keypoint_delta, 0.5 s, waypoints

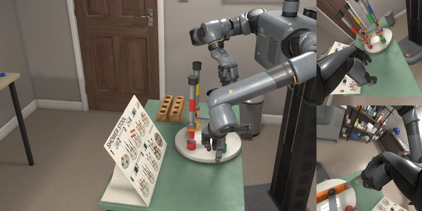R 269 540 1245, 0 100 -1, 49 -1 -87, 36, tips 16 20 124, 26 73 125, 6 71 125, -14 43 56. L 182 683 949, 0 100 0, 16 0 -99, 49, tips 17 -14 123, 27 -80 125, 6 -80 124, -13 -40 67. Base. Camera 916, -1 46 89, 100 3 0

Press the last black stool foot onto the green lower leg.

R491455502489501521513500478t501488500i501512500m500514500r500498509 L500500500499500505501500496t500500500i500500500m500500500r500500499 B500500500
